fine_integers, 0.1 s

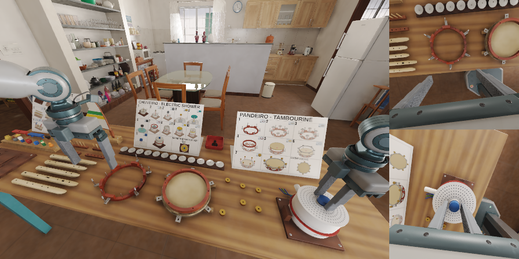R 454 -363 150, 0 0 -100, -100 -9 0, 38. L 419 397 236, 0 0 -100, 0 -100 0, 128. Base. Camera 142 13 587, 82 13 -55, 15 -99 0
45362,-36323,14958,23204,-21146,6,3760,41856,39689,23648,31410,15,-23,12800,0,0,0

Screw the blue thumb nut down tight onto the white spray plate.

45374,-36343,14996,28432,-13315,4,3759,41854,39689,23651,31410,15,-9,12800,-9,-5,0
